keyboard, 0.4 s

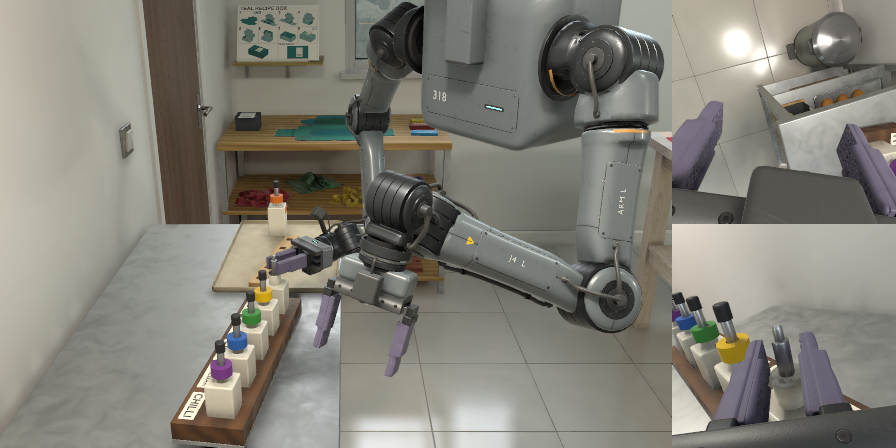R -136 641 1401, -77 -1 -64, -64 0 77, 26. L 23 498 809, -27 94 -20, -89 -17 42, 94. Camera 1640, 0 36 93, 100 1 0

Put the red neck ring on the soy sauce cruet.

R> d23 r14 w24 i2 l3 z22
